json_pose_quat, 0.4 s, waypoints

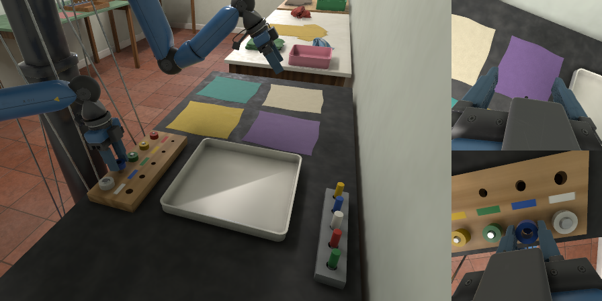R 200 -160 64, 21 0 -98, 1 -100 0, 37. L 570 291 250, 57 10 -82, 17 -98 0, 92. Base. Camera 711 -716 594, -25 78 -58, 95 31 0
{"right": {"position": [0.200, -0.160, 0.064], "rotation": [0.001, -0.994, -0.005, -0.106], "gripper": 0.037}, "left": {"position": [0.570, 0.291, 0.250], "rotation": [0.026, -0.950, -0.083, -0.301], "gripper": 0.092}, "base": [0.000, 0.000, 0.000]}

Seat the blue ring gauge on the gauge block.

{"right": {"position": [0.200, -0.160, 0.052], "rotation": [0.000, -0.995, -0.002, -0.104], "gripper": 0.031}, "left": {"position": [0.570, 0.292, 0.251]}}
